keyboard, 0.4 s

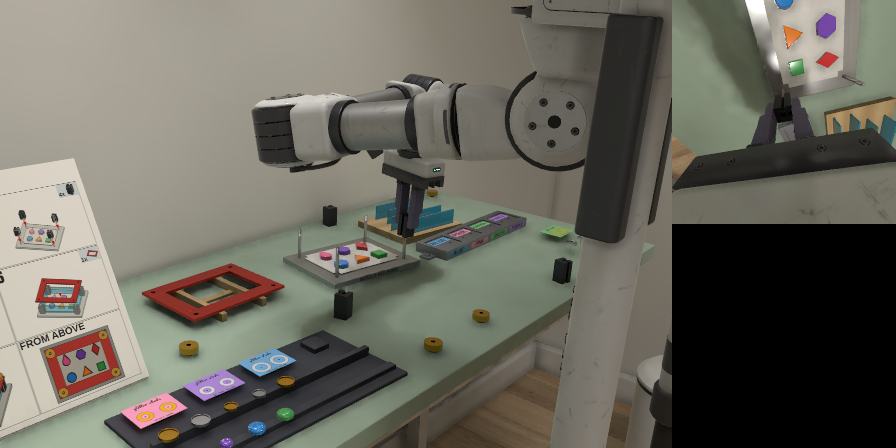R 139 410 1265, -5 100 1, -62 -4 79, 21. Base. Camera 499, 1 32 95, 100 -3 0

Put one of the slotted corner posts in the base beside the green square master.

> a1 f8 l1 x9
